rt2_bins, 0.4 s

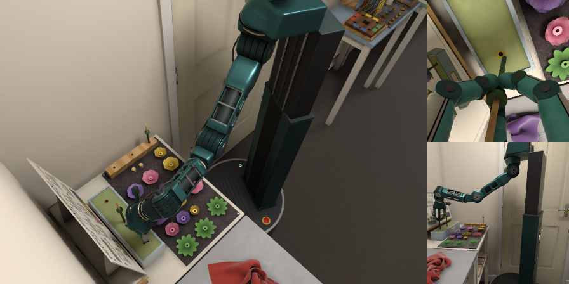R 571 325 167, 12 1 -99, -86 50 -10, 3, tips 0 -8 152, 8 5 152, -10 6 152. Base. Camera 535 765 1249, -23 -53 -81, -94 34 5

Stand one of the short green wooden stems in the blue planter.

0 133 128 119 128 128 128 255 128 128 128 128 128 128 129 128 128 128 128 128
